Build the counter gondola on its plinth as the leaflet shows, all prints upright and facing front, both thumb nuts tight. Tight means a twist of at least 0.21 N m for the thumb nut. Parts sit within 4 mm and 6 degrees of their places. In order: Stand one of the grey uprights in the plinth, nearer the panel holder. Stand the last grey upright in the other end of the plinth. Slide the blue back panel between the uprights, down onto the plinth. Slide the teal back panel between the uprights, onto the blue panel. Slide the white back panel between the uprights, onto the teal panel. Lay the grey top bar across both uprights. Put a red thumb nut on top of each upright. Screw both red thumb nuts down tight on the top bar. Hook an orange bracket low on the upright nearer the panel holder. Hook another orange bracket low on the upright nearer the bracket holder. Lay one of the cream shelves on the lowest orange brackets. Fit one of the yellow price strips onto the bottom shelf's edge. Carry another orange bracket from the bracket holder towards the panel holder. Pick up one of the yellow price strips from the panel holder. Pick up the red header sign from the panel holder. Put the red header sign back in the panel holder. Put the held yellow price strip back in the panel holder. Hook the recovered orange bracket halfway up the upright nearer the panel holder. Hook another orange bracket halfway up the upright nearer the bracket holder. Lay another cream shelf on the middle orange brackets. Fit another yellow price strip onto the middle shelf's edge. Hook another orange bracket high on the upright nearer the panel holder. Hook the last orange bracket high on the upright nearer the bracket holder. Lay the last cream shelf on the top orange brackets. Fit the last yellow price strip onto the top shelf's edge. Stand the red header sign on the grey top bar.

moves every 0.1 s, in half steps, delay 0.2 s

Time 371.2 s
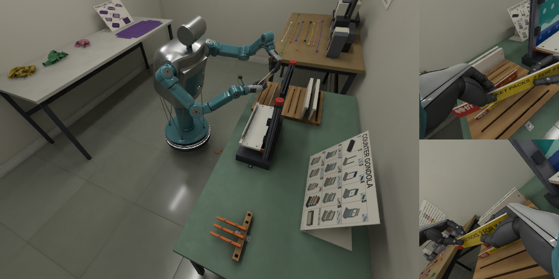C547 R583677538561501579579504439000t515538624i524553625m507553625e468705506 L601672561479594472419499558000t514461624i524446626m506446625e562672638

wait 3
Lt502489497i499506498m500505498
Lt500496499i500502499m500502499
Lt500501500i500499500m500499500
Li500498500m500498500
Lt500501500i500498500m500498500
Lt500502500i500498500m500498500
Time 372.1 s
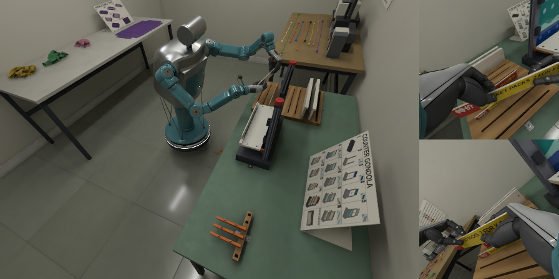C547 R583677538561501579579504439000t515537624i524552625m506552625e468705506 L601672561479594472419499558003t514463625i524445626m507444625e562671638

Lt500506500i499494500m500495500
Lt501510500i500489500m500490500
Lt501509500
hold
hold
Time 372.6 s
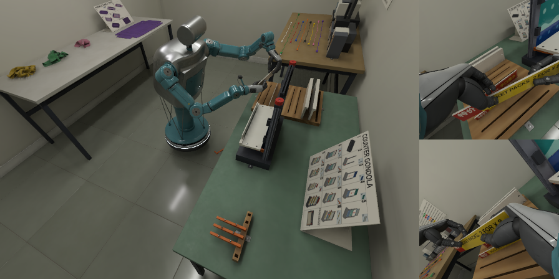C547 R583677538561501579579504439000t515537624i524552625m506552625e468705506 L601672561479594472419499558024t515473625i524434626m507434625e562671638

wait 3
L500498500
L500488500
L500474500
L500460500
L500452500
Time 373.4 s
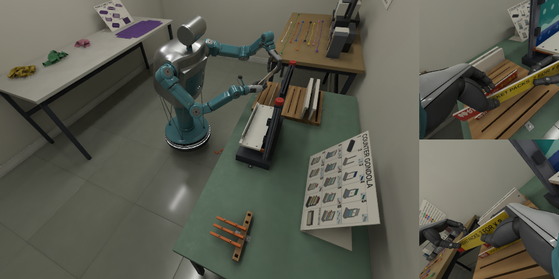C547 R583677538561501579579504439000t515537624i524552625m506552625e468705506 L601670561479594472419499558026t515474625i524433626m507433625e563670637

L500460500
L500474500
L500488500
hold
hold
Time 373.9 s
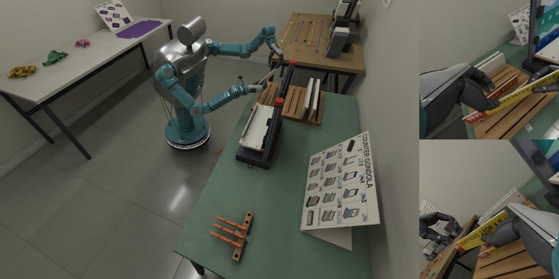C547 R583677538561501579579504439000t515537624i524552625m506552625e468705506 L601661561479594472419499558026t515474625i524433626m507433625e564665634

R501498487501502503500 Lt500498500i500502500m500502500
R500498472500504506500
R498494450498508510500
R499490431495510513500
R502474422495512513500
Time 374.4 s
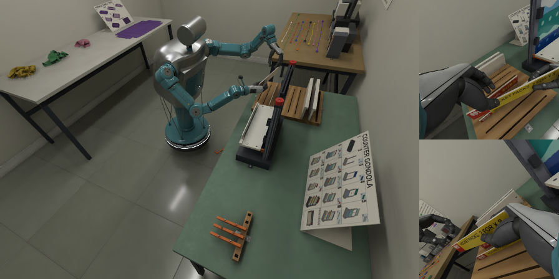C547 R583677532564504577577508436000t515537624i524552625m506552625e468704503 L601661561479594472419499558022t515472625i524435626m507435625e564665634

R504458422496512509500m499493496e506454445
R502436432496510505500e506438429 L500500500
R499420442496508499500e505430431
R492414460500502496500e500438444
R481412478503496493500e497452458
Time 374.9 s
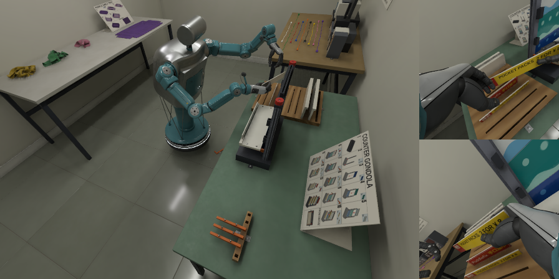C547 R584662512570511570570509429000t515537624i524552625m506552625e469691488 L601661561479594472419499558022t515472625i524435626m507435625e564665634

R465420495504490491500
R457430505504488489500
R459444512504486491500
R465456512503488493500
R476472508502492494500
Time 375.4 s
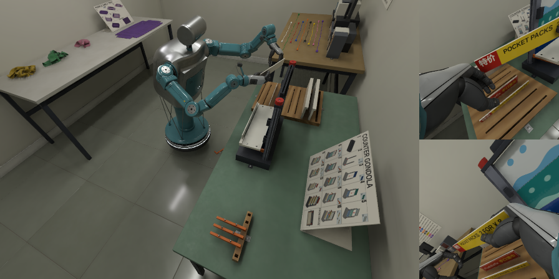C547 R576644512565504576576506435000t515537624i524552625m506552625e467683479 L601661561479594472419499558022t515472625i524435626m507435625e564665634

R485484505501494496500
R493492502
R497498501501498498500
hold
hold
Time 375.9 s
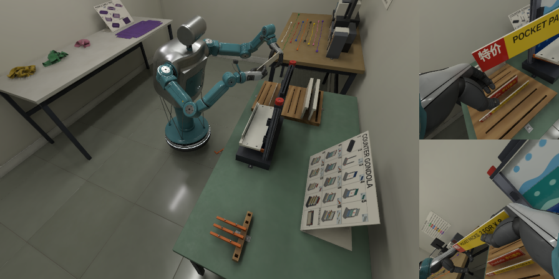C547 R572639513561501579579504439000t515537624i524552625m506552625e465682478 L601661561479594472419499558022t515472625i524435626m507435625e564665634

L504506500497500501500
L511516498494498504500
L521530495486496510500
L531542492481494512500
L536550490475494514500
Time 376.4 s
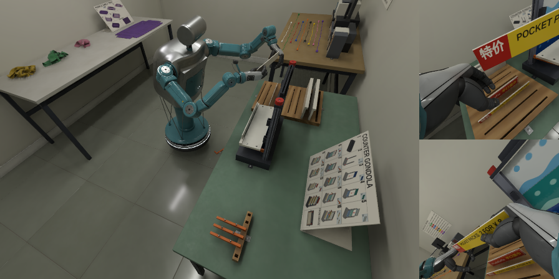C547 R572640513561500579579504439000t515537624i524552625m506552625e465682478 L604664560476591467418499557022t515472625i524435626m507435625e564668635

L539552487470494516500
L539550487470492516500
L538546489470492516500
L535544488470492516500
Rm500494497 L534544489470492516500
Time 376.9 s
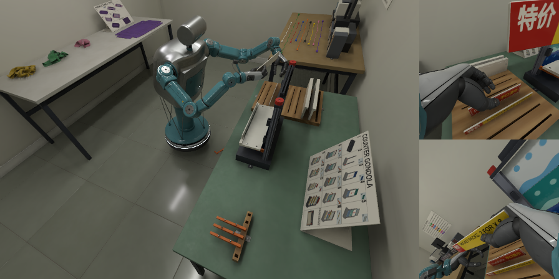C547 R572640513561501579579504439000t515537624i524552625m506552625e465682478 L613676557467576444415501552022t515472625i524435626m507435625e561678636

L530544490469492518500
L526542493469492518500
L521544495473492515500
L517542496475494514500
L510536497481494512500
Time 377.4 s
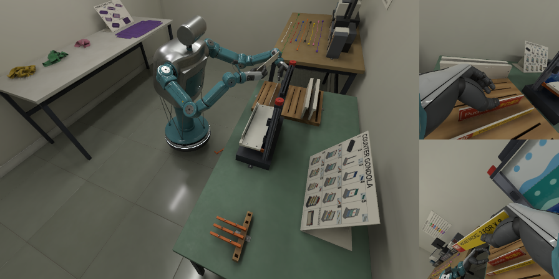C547 R572640513561501579579504439000t515538624i524552625m507552625e465682478 L621688554461549422411501545022t515472625i524435626m507435625e557687632

L507528498486496510500
L504520500491498507500
L503512499492498503500
hold
L500502500
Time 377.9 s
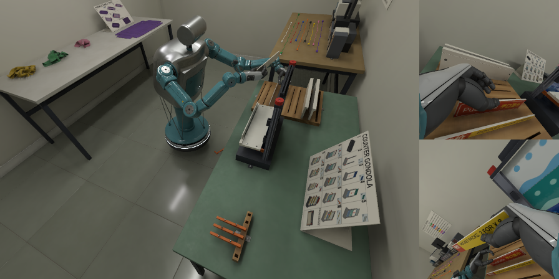C547 R572640513561501579579504439000t515538624i524552625m507552625e465682478 L623693553460538416410500543022t515472625i524435626m507435625e554691630

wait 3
L500508500
L500520500
L499532497
L499536497499500502500
L498536499
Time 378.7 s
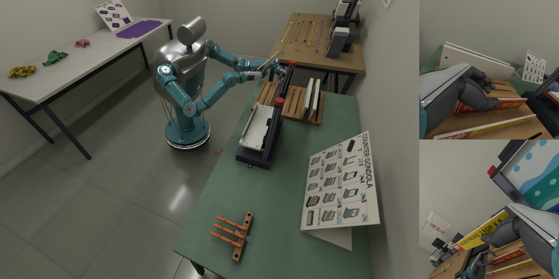C547 R572640513561500579579504439000t515538624i524552625m507552625e465682478 L623696553461537416409500543022t515472625i524435626m507435625e554692629

L498530499
L498520495
L497510490
L495504490
L495500492
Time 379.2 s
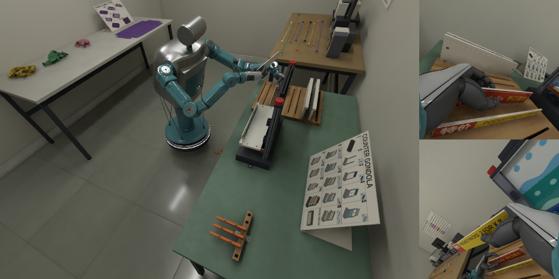C547 R572640513561500579579504439000t515538624i524552625m507552625e465682478 L622704552460537416410500543022t515472625i524435626m507435625e552694628

L496500494
L499500497
hold
hold
hold
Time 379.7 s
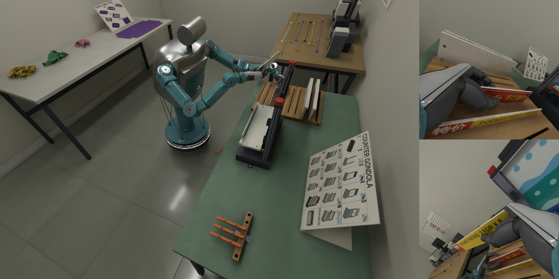C547 R572640513561500579579504439000t515538624i524552625m507552625e465682478 L621704550460537416410500543022t515472625i524435626m507435625e552695628

L499500497
hold
hold
hold
Rt503518493
L499502497
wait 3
Lt500494500i500506500m500505500
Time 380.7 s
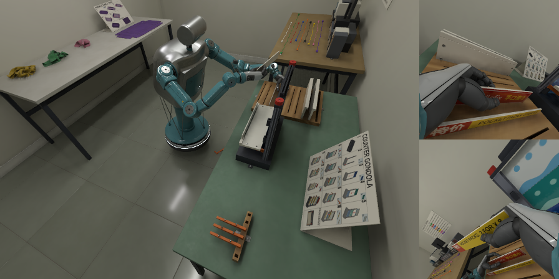C547 R572640513561500579579504439000t516538624i524553625m507552625e465682478 L621704550460537416410500543022t515472625i524435626m507435625e552695627

hold
Lt500494500i500507500m500506500
Lt500494500i500507500m500506500
Lt500494500i500507500m500506500
Lt500494499i499507499m500506499
Lt500495499i499504499m499506499
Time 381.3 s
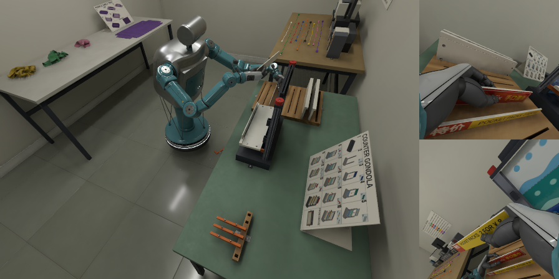C547 R572640513561500579579504439000t516538624i524553625m507552625e465682478 L621704550460537416410500543004t515463625i524445626m507444626e552695627

Lt500492497i499505498m499503498
Lt501485495i498507497m499506497
Lt502480492i497510496m499508495
hold
Li498510496
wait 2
L500492500
L500484500e505494510
L500476500
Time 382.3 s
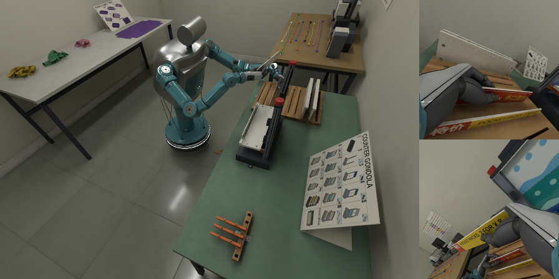C547 R572640513561500579579504439000t516538624i524553625m507552625e465682478 L621704550460537416410499543000t515461624i525447626m506446625e552695627

L501474503
L502470501
L500464500
L500460500
L500458500
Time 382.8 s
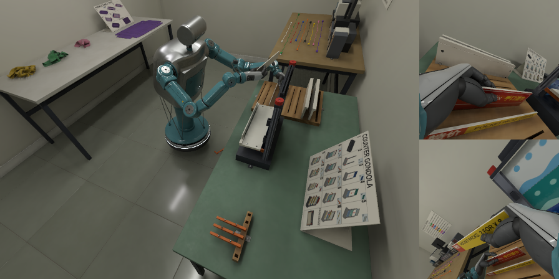C547 R572640513561500579579504439000t516538624i524553625m507552625e465682478 L621697550460537416410500543000t515461624i525447626m506446625e553693629

L500466500
L500480500
L500492500
hold
hold
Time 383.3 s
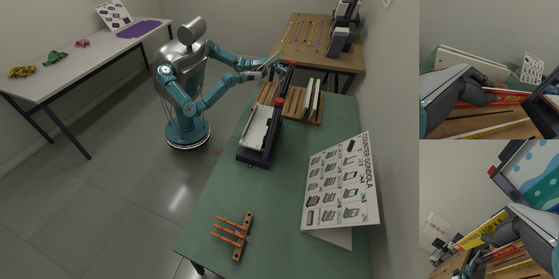C547 R572640513561500579579504439000t516538624i524553625m507552625e465682478 L621689550460537416409499543000t515461624i525447626m506446625e555690630

hold
hold
R496510500505500504500
R487524499508498507500
R475548499514496514500
R462568498520494520500 L499498497
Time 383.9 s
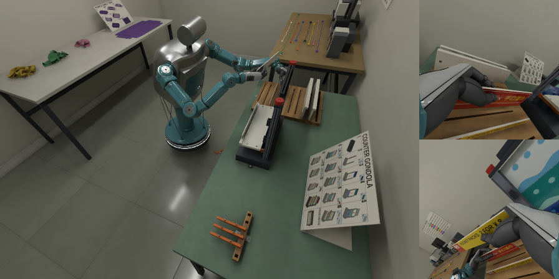C547 R570642513561500579579508440000t516538624i524553625m507552625e464684477 L621689550460537416409500543000t515461624i525447626m506446625e555690630

R451584500525494524500 L494498489499496497500
R443590504526494527500 L488498476500492494500
R440590507525492529500 L479496460499486491500i497511496
R440586507525492529500 L474490450494480487500
R441582508525494529500 L476484457490474486500
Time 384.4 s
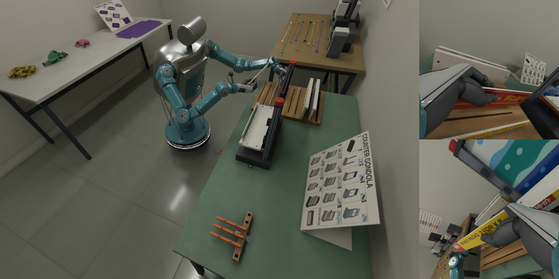C547 R557663514557496582577538449000t516538624i524553625m507552625e449694475 L619689545467538414407503537000t515461624i525447626m506446625e553694630

R443578510525496529500 L479476471488470487500
R443574510527498530500i497491496m499494498 L486470492486468486500
R444570511527500530500 L491468507485466488500
R446566512525500529500 L496470522485466488500
R448564512525500529500 L499470532483466487500
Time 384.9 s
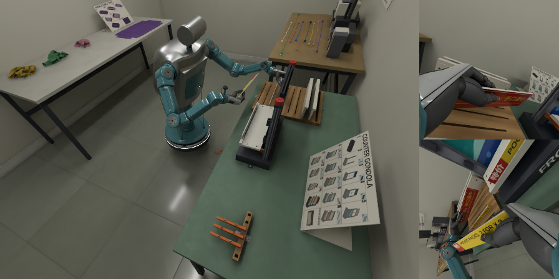C547 R541684516557492582563569463000t516538624i523553625m507553625e433701475 L616682539497532405402518509000t515461624i525448626m506446625e544704629

R449562510525500529500 L499472542485466488500
R451560511525502529500 L500474551485466488500
R453558512525504529500 L501476560487466489500
R457556511525504529500 L499478564487466489500e453528489
R458552510525504529500 L497478570488466487500e458524503
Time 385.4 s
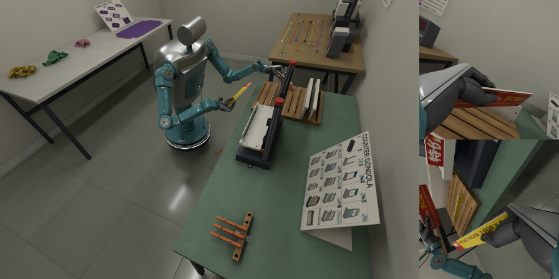C547 R528700519561489578540590481000t516538624i523553625m506553626e419703476 L616674551530517406407528476000t515462624i525448626m506446625e530715623

R460550510525506531500 L495478575490466486500e459522508
R462548511525508531500 L491480580493464485500e461520513
R465548512523508528500 L488480583494464483500e461518517
R468546511523510528500 L483480583494466481500e462518522
R469544509523510530500 L479478584497468480500e463516524
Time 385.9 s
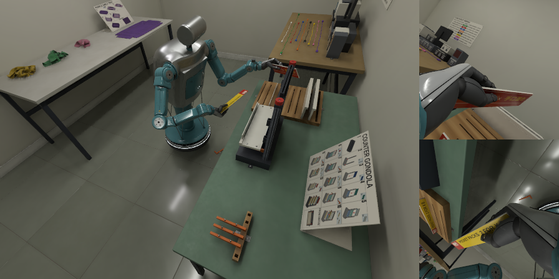C547 R518714521569490572513599501000t516538624i523553625m506553626e410704478 L615667572559503420424537446000t515462624i525448626m506446625e519721626

R470540510523510530500 L474478580500470477500e464514527
R472540511523512528500 L471478577503470475500e465510530
R474540512523514530500 L467476569508472473500e464508527
R477538510521514529500 L464474561511476472500e464508523
R479536509521514529500 L463476552513480471500e465508519
